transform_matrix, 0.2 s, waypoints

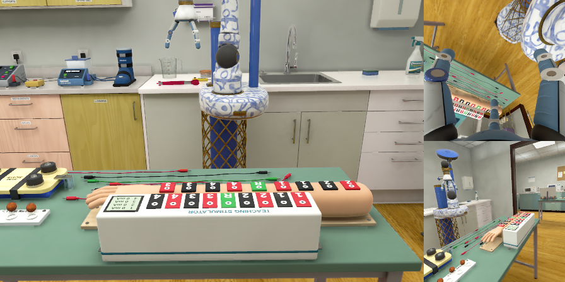R 266 -185 1215, 0 0 -100, 0 100 0, 142, tips 0 -82 147, 71 41 147, -71 41 147. Base. Camera 1656 -171 1297, -94 5 -34, 6 100 -2
matrix: -1.000 0.000 0.000 0.266 0.000 1.000 0.000 -0.185 0.000 0.000 -1.000 1.215; gripper: 0.142; thumb: 0.000 -0.082 0.147; index: 0.071 0.041 0.147; middle: -0.071 0.041 0.147
base: 0.000 0.000 0.000

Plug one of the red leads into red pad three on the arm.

base: 0.021 -0.003 -0.005
